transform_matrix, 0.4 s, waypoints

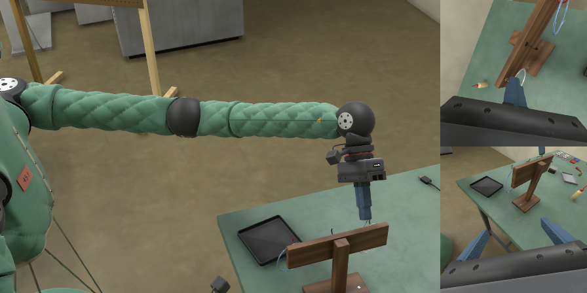R 678 -555 146, 56 59 -58, 82 -47 32, 110. L 963 -359 188, -2 -62 -78, -38 73 -57, 0. Camera 617 -1241 1074, 4 80 -59, 99 -10 -8
right matrix: 0.078 0.823 0.563 0.678 0.658 -0.466 0.591 -0.555 0.749 0.324 -0.578 0.146; gripper: 0.110
left matrix: -0.924 -0.381 -0.024 0.963 -0.284 0.728 -0.624 -0.359 0.256 -0.570 -0.781 0.188; gripper: 0.000

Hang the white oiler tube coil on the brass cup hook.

right matrix: 0.077 0.824 0.562 0.678 0.658 -0.465 0.592 -0.554 0.749 0.324 -0.578 0.146
left matrix: -0.924 -0.381 -0.024 0.964 -0.284 0.728 -0.624 -0.359 0.255 -0.570 -0.781 0.187; gripper: 0.015
